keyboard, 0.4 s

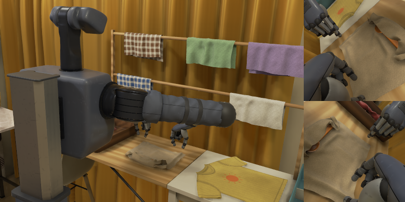R 153 609 1341, 2 100 2, -83 0 55, 19, tips 15 23 124, 15 71 125, 6 43 74, -10 40 66, -21 39 59. L -31 609 1464, 2 100 2, -83 0 56, 18, tips 15 -24 124, 15 -70 125, 6 -44 74, -10 -40 66, -21 -39 60. Base. Camera 680, 1 28 96, 100 -4 0

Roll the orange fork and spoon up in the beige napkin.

R> d4 r1 w7 i2 l2 x1 L> d3 r1 w6 i2 l2
